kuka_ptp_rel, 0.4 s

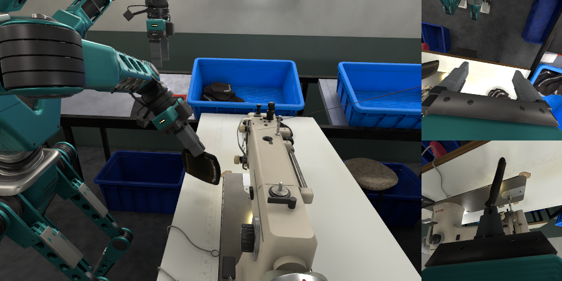R joints 101 16 -110 106 -122 80 -73, 498 -34 140, 60 -11 -79, 17 99 -1, 3. L joints -22 123 40 120 123 -87 46, 347 274 287, 0 0 -100, 0 100 0, 94. Torso joints 139. Camera 566 -612 468, -5 88 -46, 100 7 1

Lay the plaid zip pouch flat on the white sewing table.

R: PTP_REL {A1 -1.55, A2 -9.99, A3 1.86, A4 -9.12, A5 -0.40, A6 -7.32, A7 -11.03}
R: GRIP(0.0)
